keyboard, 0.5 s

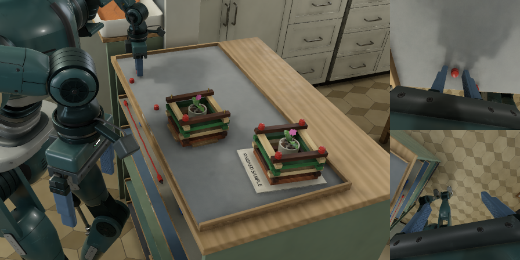R -144 490 468, 0 100 0, -32 0 -95, 110. L -164 752 1319, 0 100 0, 22 0 -97, 32. Base. Camera 781, 3 61 79, 100 -5 0

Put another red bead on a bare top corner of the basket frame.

L> f1 w1 x32
